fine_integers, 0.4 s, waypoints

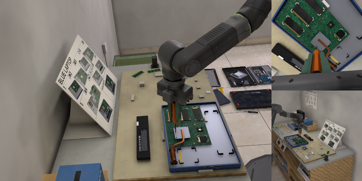R 485 447 127, 0 0 -100, -96 28 0, 17. Base. Camera 226 1138 724, 42 -72 -55, -89 -44 -10
48464,44651,12708,18911,-25083,-63,1674,0,0,0

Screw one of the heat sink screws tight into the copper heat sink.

48484,44562,12417,5720,-30846,37,15,-7,10,-1
